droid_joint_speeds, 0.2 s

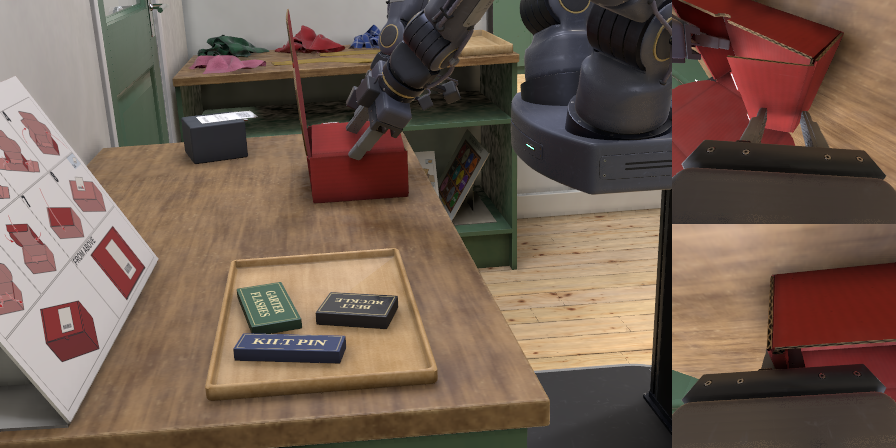R joints -16 45 -4 122 61 -24 -55, 470 -120 25, 48 -1 -88, 0 100 -1, 9. L joints 32 36 35 126 34 -8 -39, 469 110 101, 51 -47 -72, 1 84 -55, 48. Torso joints 489. Base. Camera 540 1457 407, -2 -95 -31, -100 4 -6

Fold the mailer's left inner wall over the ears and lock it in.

[0.01, -0.01, 0.01, 0.01, -0.02, -0.01, 0.02, 1.00, -0.03, -0.01, -0.02, 0.01, 0.01, -0.02, 0.00, 0.55, 0.001, 0.000, -0.001, 0.00]
